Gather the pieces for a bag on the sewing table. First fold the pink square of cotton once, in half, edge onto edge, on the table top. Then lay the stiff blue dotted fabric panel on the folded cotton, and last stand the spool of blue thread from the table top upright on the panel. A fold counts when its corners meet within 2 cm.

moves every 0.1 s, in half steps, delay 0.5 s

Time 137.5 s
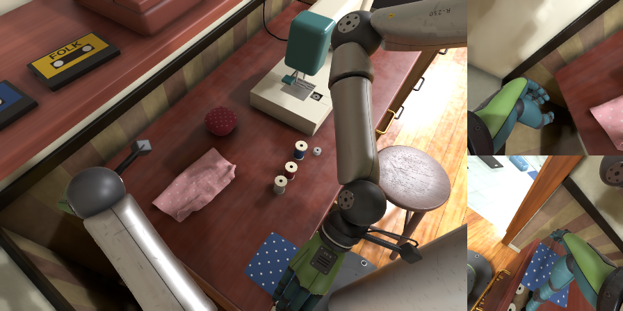C557 R537659274496600503441500419096t515468611i521623613m504624613r488624611l472617592e560586375 L431637309500600500585500448027t515474624i521432625m504432626r488433622l473430609e507604232

Rt500501501i500498501m500499501
R500500500t500499499i500502499m500501499
hold
Ri500501500m500500501r500499501
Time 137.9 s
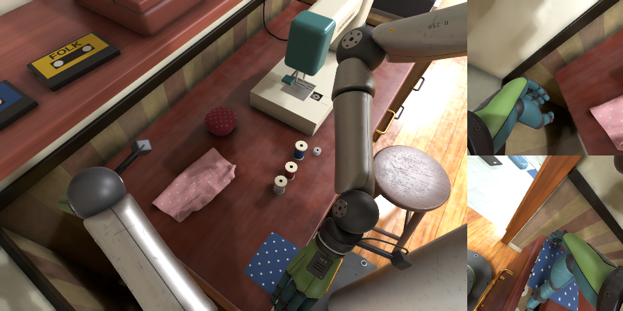C557 R537666274495600503441500419096t515472614i521620615m504621616r488621613l471617592e565593373 L431637309500600500585500448027t515474624i521432625m504432626r488433622l473430609e507604232

Rt500504503i500494504m500494505r500493505l500496504
Rt500512507i500488508m500489508r500488508l500490508
Ri500487508m500487507r500487507l501489508
Rt500507504i500493504m500494503r500493503l501491507
Rt500495497m500499500r500494502
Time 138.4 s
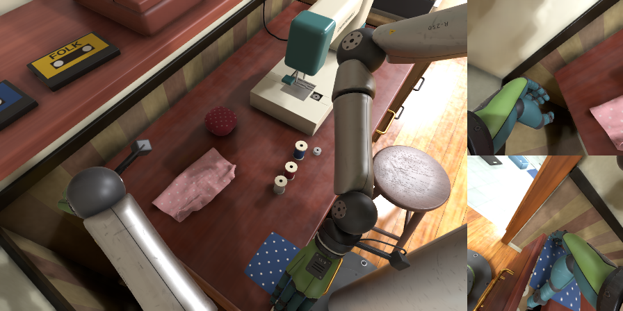C557 R537667274495600503441499419096t515473615i521620615m504620616r488621613l471617592e565594373 L431637309500600500585500448027t515474624i521432625m504432626r488433622l473430609e507604232

Rt500499498i500496502m500500499r500495501l500496503
Ri500494502m500496501
Rt500510503i500493502m500494502r500493500l500494503
Rt500510504i500495502
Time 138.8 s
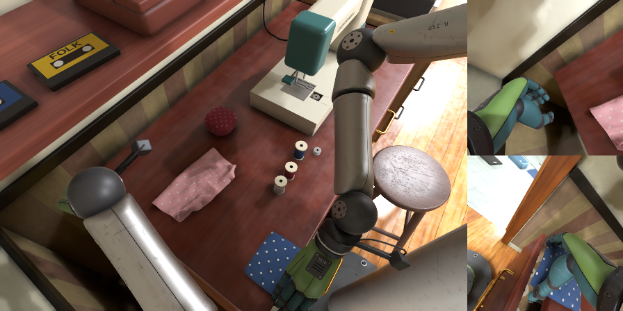C557 R537667274495600503441499419096t515482620i521610623m504609624r488609621l472607600e565594373 L431637309500600500585500448027t515474624i521432625m504432626r488433622l473430609e507604232

Rt500509503m500497501l500497502
Ri500494501m500498500
Rt500506502i500492501m500496500r499497500l500498501
Rt500506502i500493501m500496500l500497501
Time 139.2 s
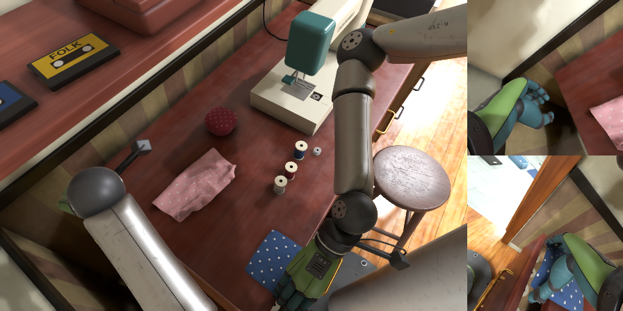C557 R537667274495600503441499419096t515481618i521605624m504606624r488604622l472603603e565594373 L431637309500600500585500448027t515474624i521432625m504432626r488433622l473430609e507604232

Rt500508502m500496500l500501499
Rt500508502i500496500m500496500r500497500l500507496
R500488500t500510503i500491500m500490500l500504498
R500470500t500510503i500490499r500496501l500506496
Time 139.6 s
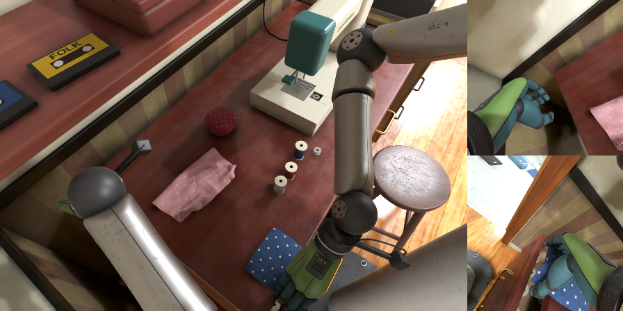C557 R537667274495600503441499419095t515490622i521598626m504602626r488599621l472599605e565594373 L431637309500600500585500448027t515474624i521432625m504432626r488433622l473430609e507604232

R496448502t500506502
R492428506r500498500l500504498
R483428513500510498500t499500500m500498500r500500499
R475446519500524498500t499498499
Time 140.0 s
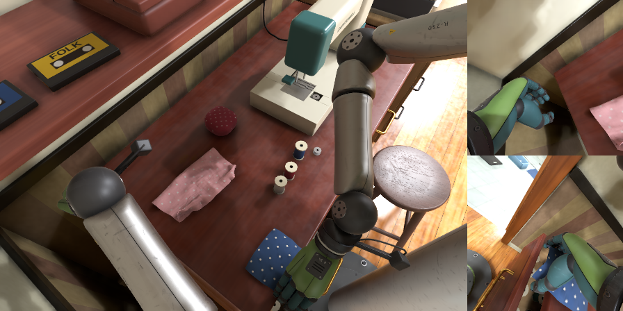C557 R537667274495600503441499419082t515497624i521592627m504596626r487596621l472602603e565594373 L431637309500600500585500448027t515474624i521432625m504432626r488433622l473430609e507604232

R467464524500534500500t500497499i500501500m500499500r500499500l500498501
R458470530502536500500t500497499
R454472534502536500500
R452472533500536500500t500499500l500501499
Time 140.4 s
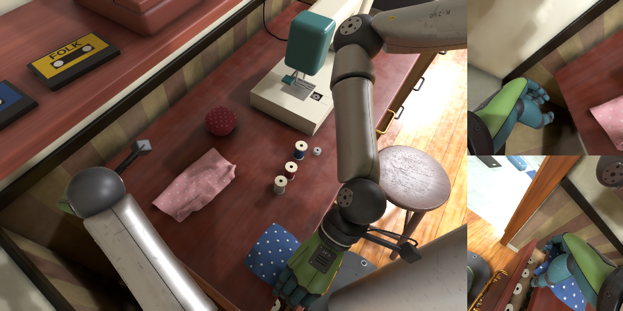C557 R535654275495600503440499420068t516503626i521584626m504589626r487593622l472607600e562588375 L431637309500600500585500448027t515474624i521432625m504432626r488433622l473430609e507604232

R450476535500538500500l500502499
R450484535502538500500
R452490533502536500500t500500499
R456496532500536500500l500498501e501512490
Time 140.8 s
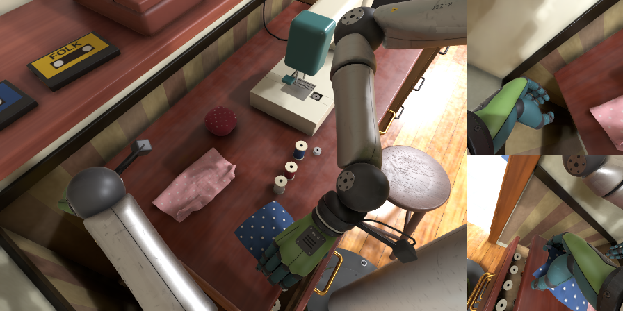C557 R527646281497600504422500437073t515499625i521585626m504588626r487592621l472605601e562585378 L431637309500600500585500448027t515474624i521432625m504432626r488433622l473430609e507604232

R456498530500538500500e501516488
R454502532500538500500
R452502533502536500500i500501500l500501499
R452504533502536500500t500501501
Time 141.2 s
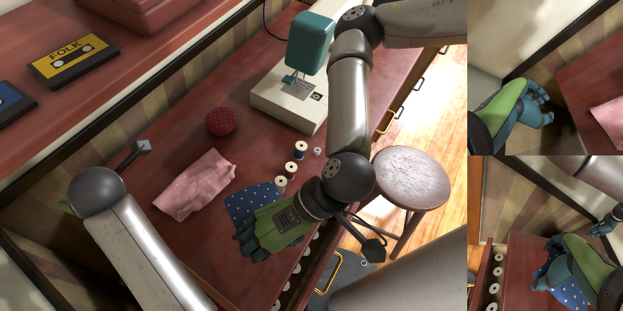C557 R516641288498600506408501462075t515497625i521585626m504588626r487592621l472608600e562585378 L431637309500600500585500448027t515474624i521432625m504432626r488433622l473430609e507604232

R452504531500536502500
R452502533500538500500
R454502534502538500500e477484483
R452502531502536500500t500501500e471472482
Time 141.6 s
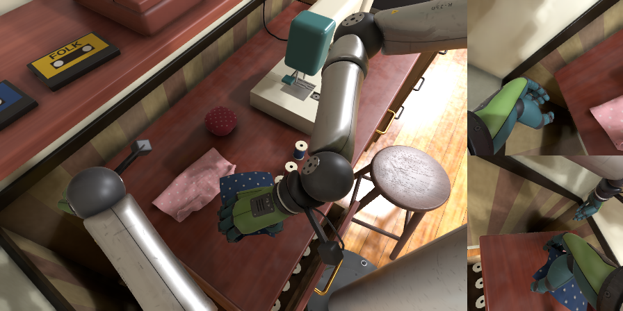C557 R506641295500600506401501490076t515496624i521585626m504588626r487592621l472606601e562587376 L431637309500600500585500448027t515474624i521432625m504432626r488433622l473430609e507604232

R452504533502536500500e469468482
R452504533500538500500e471470478
R452502533500538500500e471468476
R454502532502536500500e475478473
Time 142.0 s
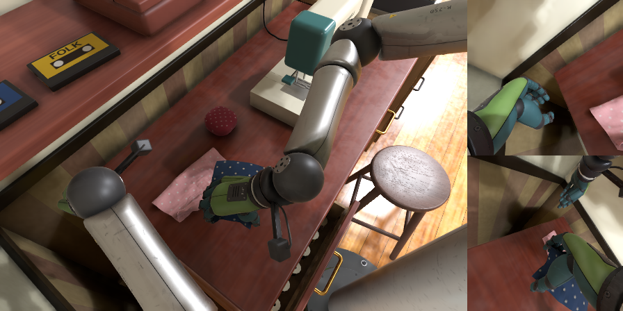C557 R497642302502600506401501514077t515496625i521587626m504588626r487592621l472607600e560588372 L431637309500600500585500448027t515474624i521432625m504432626r488433622l473430609e507604232

R456504532502534500500
R458508530500528500500
R452516533500520500500
R442526539
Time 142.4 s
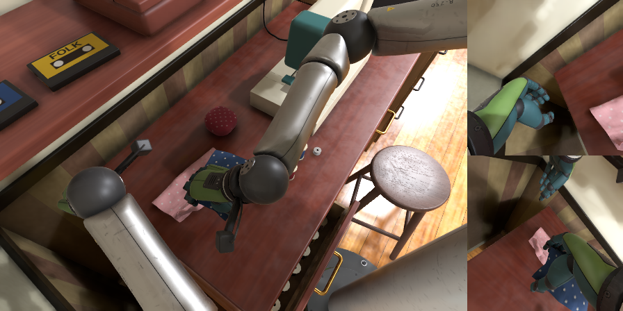C557 R485643310504600506411501545077t515496624i521587626m504588626r487592621l472607600e554582368 L431637309500600500585500448027t515474624i521432625m504432626r488433622l473430609e507604232

R446536539
R462542528
R479544515
R492538504
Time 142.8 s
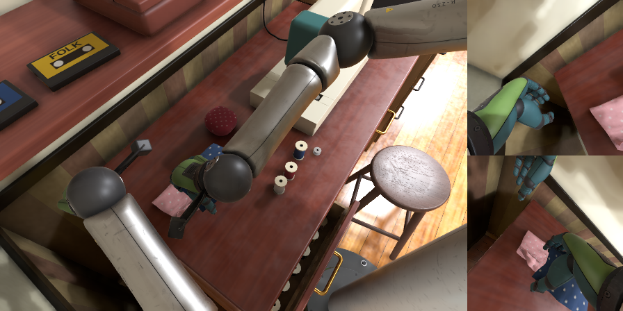C557 R477644317505600505423501563077t515496624i521587626m504588626r487592621l472607600e549579362 L431637309500600500585500448027t515474624i521432625m504432626r488433622l473430609e507604232

R500526500
hold
hold
hold
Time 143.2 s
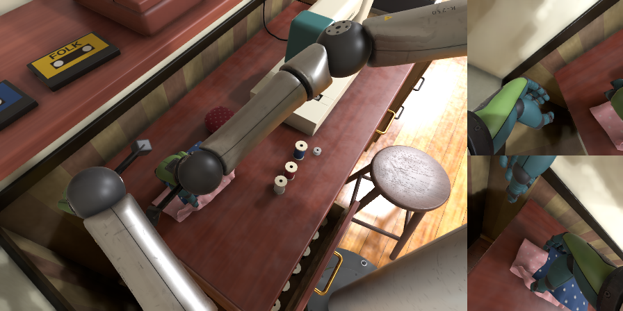C557 R465652325506600505425501566077t515496624i521587626m504588626r487592621l472607600e547580357 L431637309500600500585500448027t515474624i521432625m504432626r488433622l473430609e507604232

R500500502
R502502504
R506504504t500499500
R508510504i500501500m500501500r500501500l500501499
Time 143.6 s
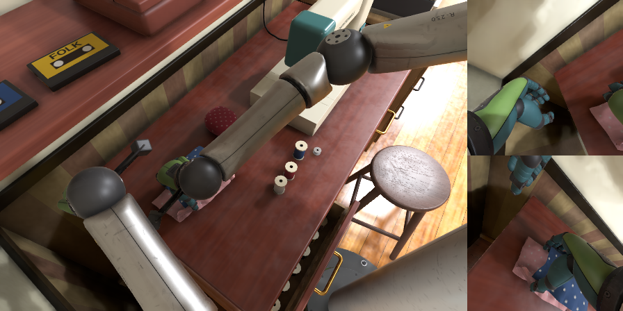C557 R465657325505600505425500566077t515496624i521587626m504588626r487592621l472607600e548582354 L431637309500600500585500448027t515474624i521432625m504432626r488433622l473430609e507604232

R508514506t500498500i500502500m500502500r500502500l500502499
R504516504t500498500i500503500m500503500r500503500l500503498
R502514502t500497500i500504500m500504500r500504500l500504497
R500512500t500493498i500515499m500514500r500510500l500508494
R500510500t500487494i500522496m500518499r500512499l499511490
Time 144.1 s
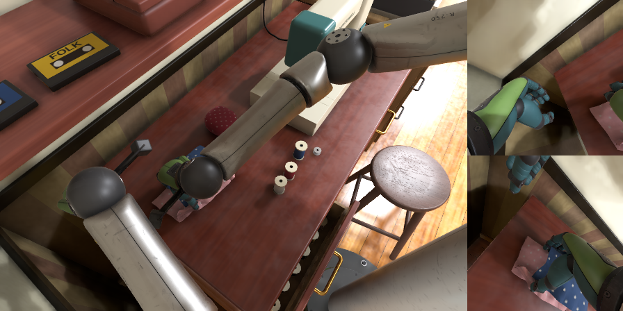C557 R466657325505600506425500566077t515495624i521587626m504588626r487592621l472607600e548582355 L431637309500600500585500448027t515474624i521432625m504432626r488433622l473430609e507604232

R500506498t500481489i500526490m500520495r501511497l498511490
Rt502478484i500524486m500518491r500518491
Rt497482485i500515490m500518489r500514492
Rt499496496i500503497m500509494r500511494l499504495
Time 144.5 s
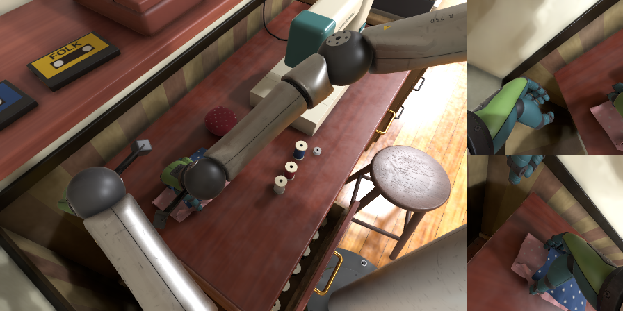C557 R467660326505600506425500566085t515491624i521591626m504591626r487595622l472610598e549584355 L431637309500600500585500448027t515474624i521432625m504432626r488433622l473430609e507604232

R500494500t499504503i500496502m500503498
R500486500t500508506
R500472502t500507505
R500460500t501504503i500499500e501490516
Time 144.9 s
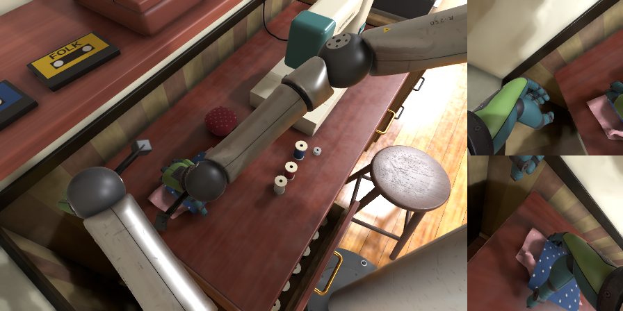C557 R467662326505600506425500566096t516470613i521620617m504614621r488611618l470621588e549584354 L431637309500600500585500448027t515474624i521432625m504432626r488433622l473430609e507604232

R504446496t501502501m500499500l500500499
R510438493l500499501
R513442491t500501500l501498502
R513456489l501499502
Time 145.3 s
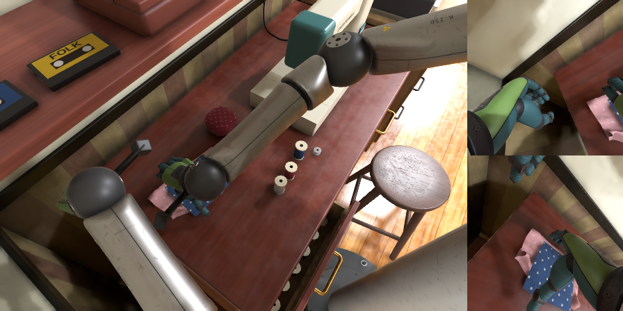C557 R467660326505600506425500566096t514468611i521622614m504622615r488622612l470623585e549583355 L431637309500600500585500448027t515474624i521432625m504432626r488433622l473430609e507604232

R509474490l500499502
Rl500498502
hold
hold
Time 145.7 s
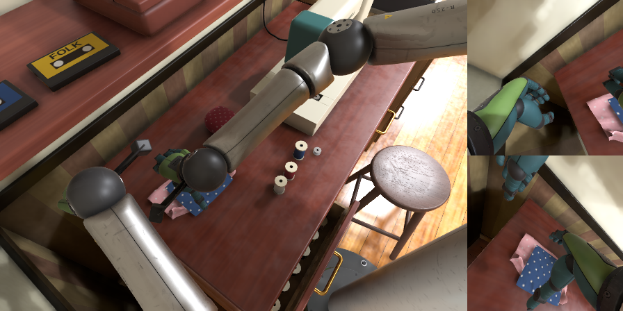C557 R468649325505600505425500566096t515472614i521621614m504622615r488622612l470622587e549580360 L431637309500600500585500448027t515474624i521432625m504432626r488433622l473430609e507604232

R516498507500494500500t500499500i500497502m500498502r500496502l500497503
R533494516500488500500t500504503i500491506m500492506r500491506l500492506
R553490527498482502500t500509506i500488508m500489508r500488508l500488509
R567488530498476502500t500510506i500488507m500488507r500488507l501489508
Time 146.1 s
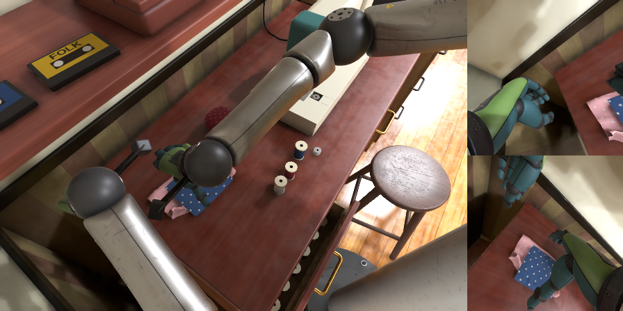C557 R470643324505600505425500566096t515473614i521621614m504621615r488622612l471619591e548577362 L431637309500600500585500448027t515474624i521432625m504432626r488433622l473430609e507604232

R576488532498474500500t500508505i500488506m500487505r500487504l501490506
R574488532498474500500t500506503i500488503m500487502r500487502l501492505e560492579
R572488532498474500500t500506503i500490502m500489501r500489500l500494503
R574488534498474500500t500510503i500491500m500489500r500488500
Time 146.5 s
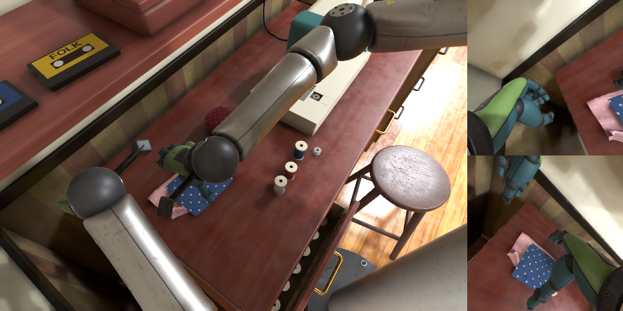C557 R473642325505600506422500563096t515473615i521618617m504619618r488618615l471614596e550577366 L431637309500600500585500448027t515474624i521432625m504432626r488433622l473430609e507604232

R572488532498474500500t500512502i500489500m500488500r500488500
R574490532498472500500t500510501i500489500m500488500r500495500l500495502
R576494534498472500500t500510500i500495500m500495500r500495500l500490503
R572498534496472500500t500512500i500496500m500497500r500497500
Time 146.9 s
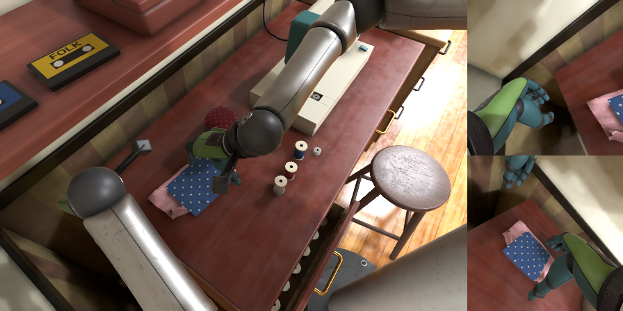C557 R488640332503600505412500547096t515484621i521602625m504603625r488602622l472600605e561575384 L431637309500600500585500448027t515474624i521432625m504432626r488433622l473430609e507604232

R574504534496472500500t500504501
R574508534498476500500t500505501i500495500m500497500
R574512532498476500500t500503500i500499500m500499500
R572514532498474500500t500502500
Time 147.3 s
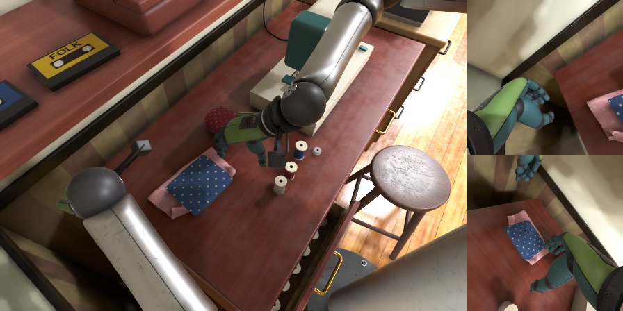C557 R505637339501600504404500528076t515497624i521588625m504588625r488588622l472596606e577571400 L431637309500600500585500448027t515474624i521432625m504432626r488433622l473430609e507604232

R572516532498474500500t500504500i500499500m500499500 L500500500
R568516532498476500500t500501500i500501500m500501500
R559512525498480500500i500499500m500499500
R541508518498486500500t500503500i500498500
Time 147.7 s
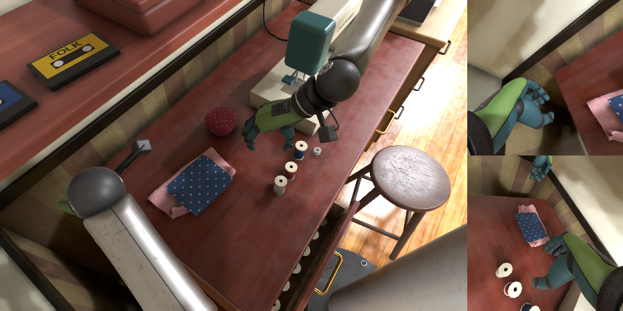C557 R521637346500600502400500508065t515505625i521584625m504585625r488585622l472587609e595567410 L431637309500600500585500448027t515474624i521432625m504432626r488433622l473430609e507604232

R520506509500492498500t500498500i500501500m499500500
R506502504t500500499m500501500
R500500500500500500500
hold
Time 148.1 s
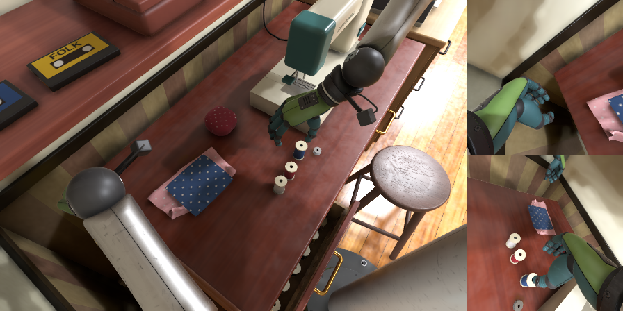C557 R537640353500600500401500489059t515509625i521583625m504584625r488585622l472587609e616562416 L431637309500600500585500448027t515474624i521432625m504432626r488433622l473430609e507604232

hold
hold
R502514500t500502500r500497500l500497500
R504530500t500507500i500497500m500498500
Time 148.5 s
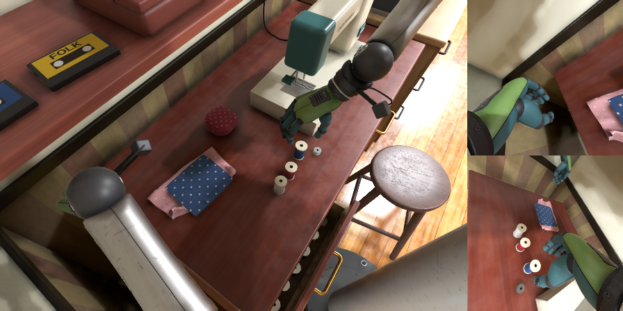C557 R543642355500600500402500482060t515509625i521584626m504584625r488585622l472587609e622560416 L431637309500600500585500448027t515474624i521432625m504432626r488433622l473430609e507604232

R504544498t500503500i500498500r500498500
R502552498t500503500m500499500r500499500
R502548500t500499500i500499500m500498500
R500536502e502530492
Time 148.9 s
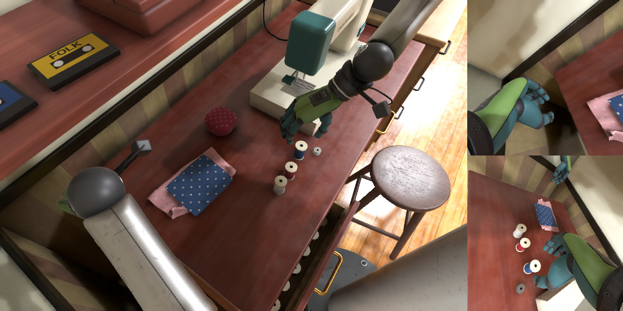C557 R543642355500600500402500482060t515509624i521584625m504584625r488585622l472587609e622560416 L431637309500600500585500448027t515474624i521432625m504432626r488433622l473430609e507604232

R500526500e511530491
R500518500e510526493
R500508502e506514496
hold
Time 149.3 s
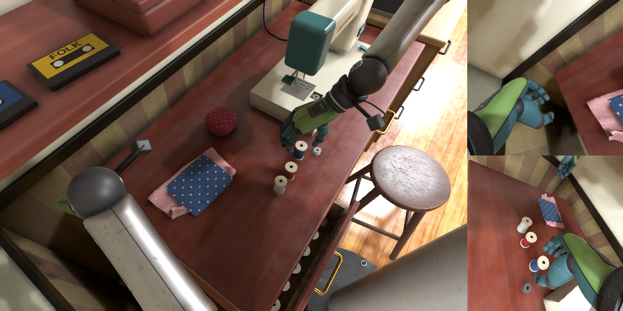C557 R544651355500600500402500482054t515513624i521582625m504583625r488583622l472584609e621565415 L431637309500600500585500448027t515474624i521432625m504432626r488433622l473430609e507604232

hold
Rt500503500i500497500m500497500r500497500l500496500
Rt500505500i500495500m500495500r500495500l500494500
Rm500495500l500494500
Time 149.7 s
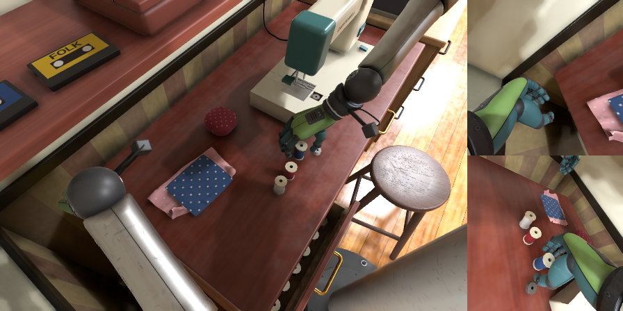C557 R544657355500600500402500482054t515513624i521582625m504581625r488582622l472584609e623570414 L431637309500600500585500448027t515474624i521432625m504432626r488433622l473430609e507604232

Rt500504500i500495500m500495500r500495500l500494500
Rt500504500i500495500m500495500r500495500l500494500
Ri500495500m500495500r500495500l500494500
Rt500503500i501494500m500495500r500495500l500494500
Rt500503500i501495500m500495500r500495500l500495500
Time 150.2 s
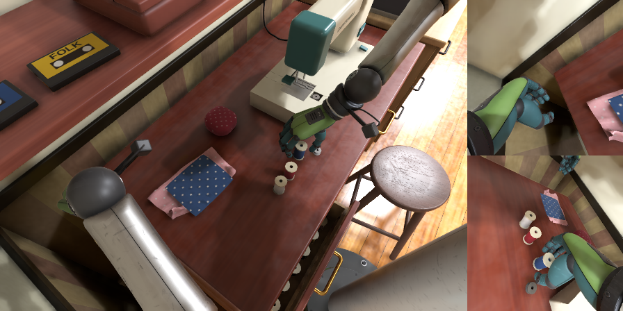C557 R544657355500600500402500482047t515516624i521578626m504578625r488579622l472579609e623571413 L431637309500600500585500448027t515474624i521432625m504432626r488433622l473430609e507604232

Rt500504500i500494500m500495500r500495500l500495500
Ri500494500m500495500r500495500l500495500
Rt500504500i500494500m500495500r500495500l500495500
Rt500499500i500497500m500495500r500495500l500495500
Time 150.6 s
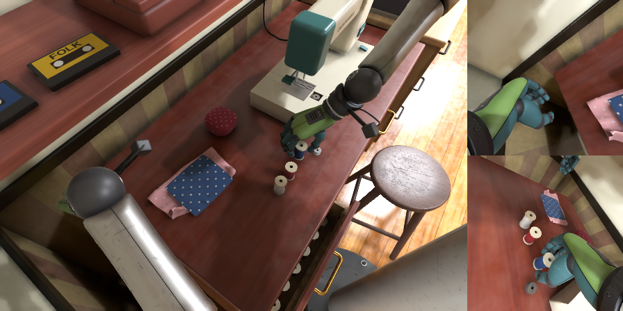C557 R544657355500600500402500482037t515520624i521572626m504572625r488573622l472572609e623571413 L431637309500600500585500448027t515474624i521432625m504432626r488433622l473430609e507604232

Rt500501500m500499500r500494500l500496500
Rt500507499i500496499m500499499r500494500
Rt501514497i500494498
Rt501512498m500498499
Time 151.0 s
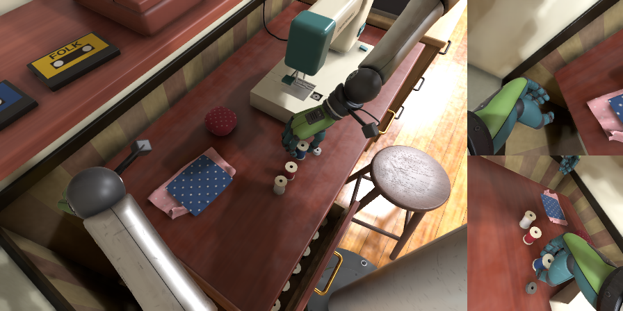C557 R544657355500600500402500482028t515523624i521566626m504566625r488568622l472567609e623571413 L431637309500600500585500448027t515474624i521432625m504432626r488433622l473430609e507604232

Rt501512498i499493498m500496499r500498500l500498500
Ri499492498m500495499
hold
hold
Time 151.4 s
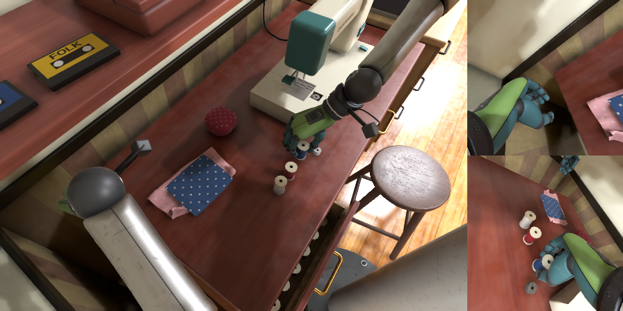C557 R544657355500600500402500482026t515523624i521564626m504564626r488560622l472561609e623571413 L431637309500600500585500448027t515474624i521432625m504432626r488433622l473430609e507604232

Rt501512497
Ri499492498m500496498
hold
R500498500t501513497i500491497
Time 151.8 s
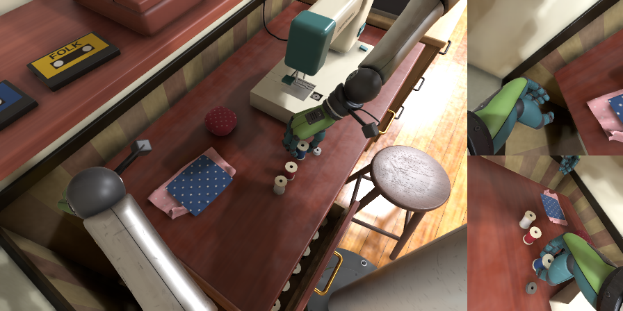C557 R544657355500600500402500482025t515525624i521564626m504564626r488558622l472560609e623571413 L431637309500600500585500448027t515474624i521432625m504432626r488433622l473430609e507604232

R500484500
R500464498
R498440498t501514497
R494426498500502498500i499491498m501495499
R472432493500506498500m501494498
R449450485500508500500t500509498i499495499m501495498
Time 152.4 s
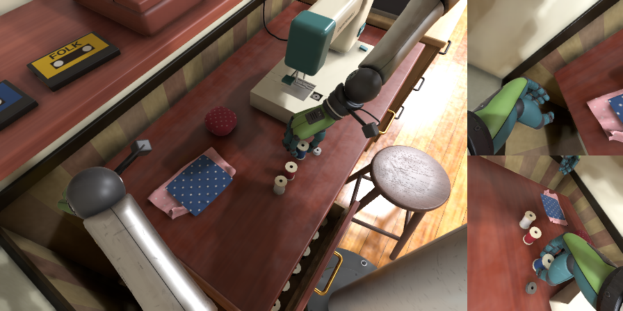C557 R544656355500600500402500482024t515525624i521564626m504564625r488557622l472559609e623571413 L431637309500600500585500448027t515474624i521432625m504432626r488433622l473430609e507604232

R431474478500512500500
R423494476500514500500
R421502476500514500500
R419502476500514500500
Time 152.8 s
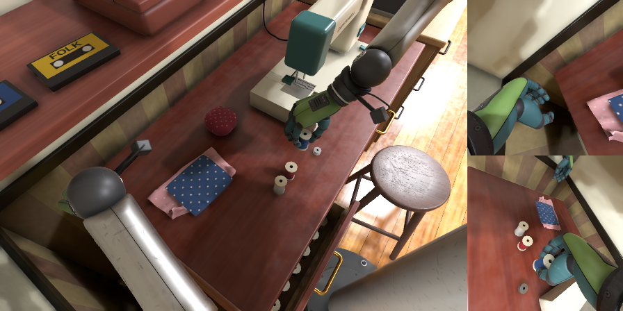C557 R543645355500600500402500482023t515526624i522562625m504565626r488557622l472559609e624565415 L431637309500600500585500448027t515474624i521432625m504432626r488433622l473430609e507604232

R419502474500516500500
R421500476500516500500
R421500476500514500500
R419502476500514502500
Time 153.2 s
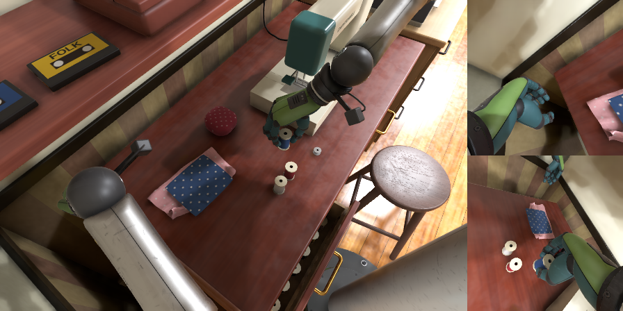C557 R530638351500600500400500491023t515525624i521562626m504565626r488557622l472559609e610567414 L431637309500600500585500448027t515474624i521432625m504432626r488433622l473430609e507604232

R419502474500516502500t500510497
R423504476502516500500t500512497i499494498m500494498
R423510476502512500500t500513497i499493498
R423520476500506500500t500510498i499495498m500495498
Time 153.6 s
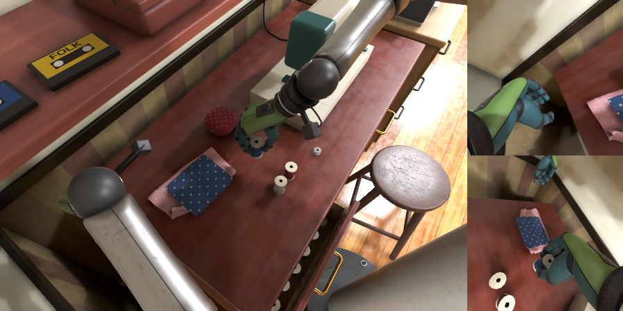C557 R510639345501600500400501504023t515525624i521562626m504565626r488557622l472559609e593572407 L431637309500600500585500448027t515474624i521432625m504432626r488433622l473430609e507604232

R427528478t500511497i500494498
R435534480500502502500t500513497m501494498
R453538485t500514497i500493498
R472538491
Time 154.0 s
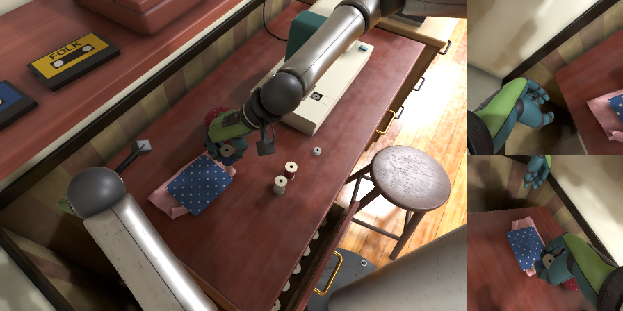C557 R494640340501600500401501514023t515525624i521562626m504565626r488557622l472559609e577575398 L431637309500600500585500448027t515474624i521432625m504432626r488433622l473430609e507604232

R488532497i499493498
R496526500t500511497i499494498
R500518500t500509498i499495499m500495498
R502516500
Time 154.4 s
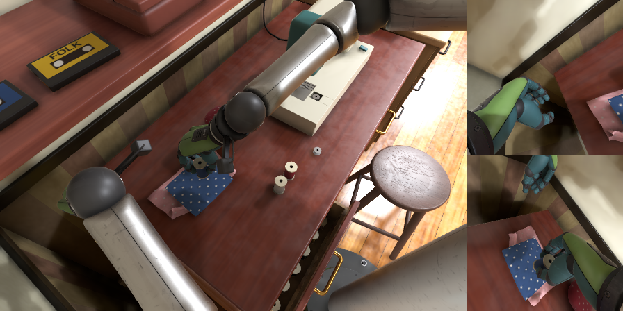C557 R477646335501600500401501517023t515525624i522562625m504565625r488557622l472559609e566578387 L431637309500600500585500448027t515474624i521432625m504432626r488433622l473430609e507604232

R500516500
R500514500
R500508500
hold
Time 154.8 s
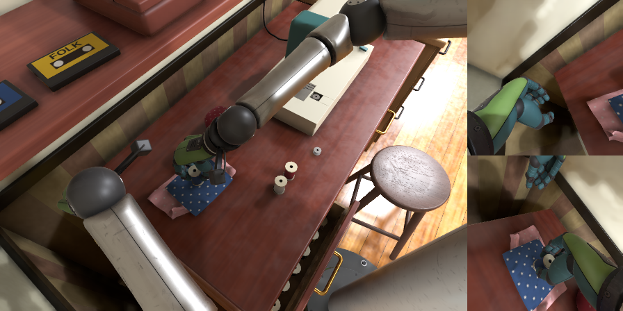C557 R475653334501600500401501517023t515525624i521562625m504565626r488557622l472559609e563581382 L431637309500600500585500448027t515474624i521432625m504432626r488433622l473430609e507604232

hold
Rt500507499i500496499m501496499
Rt500502500i500499500m500499500
Rt500499500i500501500m500501500r500501500l500501500
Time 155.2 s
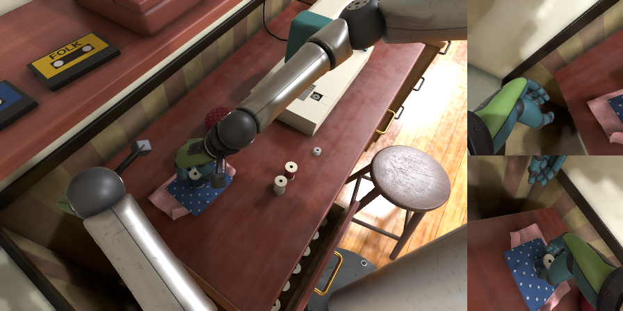C557 R475656334500600500401500517023t515525624i521562626m504565626r488557622l472559609e563583381 L431637309500600500585500448027t515474624i521432625m504432626r488433622l473430609e507604232

Ri500502500m500501500r500502500l500502500
Rt500498500i500502500m500502500r500503500l500503500
Rt500498500i500503500m500503500r500503500l500503500
Rt500495500i500507500m500506500r500507500l500507500
